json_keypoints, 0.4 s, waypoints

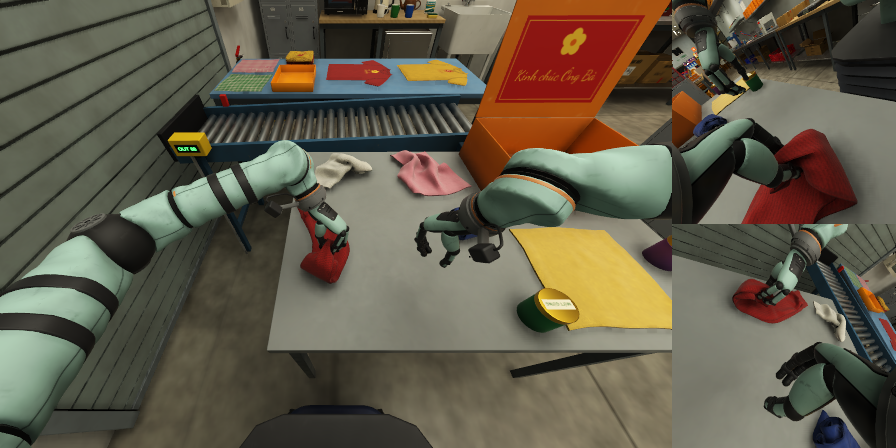R 437 -185 110, -22 -14 -97, 79 55 -26, 26, tips 12 20 104, 17 59 105, 3 59 105. L 487 14 51, -24 11 -97, 26 96 4, 1, tips 13 -29 105, 18 -43 106, 3 -42 106. Base. Head 0 36. Camera 212 -1 475, 64 0 -77, 0 -100 0
{"right": {"points": [462.8, -168.6, 226.3, 418.8, -198.0, 116.2, 455.0, -172.7, 104.4], "thumb": [12.4, 20.3, 104.3], "index": [17.4, 58.6, 105.2], "middle": [3.5, 58.5, 105.4]}, "left": {"points": [515.5, 1.6, 166.4, 489.8, 24.5, 51.0, 484.4, 4.3, 50.1], "thumb": [12.8, -28.9, 105.1], "index": [18.3, -42.9, 105.8], "middle": [3.0, -42.0, 105.8]}, "base": [0.0, 0.0, 0.000], "head": [0.001, 0.621]}

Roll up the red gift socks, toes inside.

{"right": {"points": [462.6, -168.4, 226.4, 418.6, -198.0, 116.3, 454.9, -172.5, 104.5], "thumb": [12.4, 20.2, 104.5], "index": [17.2, 58.6, 105.2], "middle": [3.5, 58.7, 105.5]}, "left": {"points": [511.8, 2.9, 164.9, 483.9, 26.4, 50.1, 478.7, 7.2, 49.2], "thumb": [18.6, -70.8, 79.4], "index": [14.3, -13.9, 87.8], "middle": [4.4, -27.4, 95.9]}, "base": [0.0, 0.1, 0.000]}
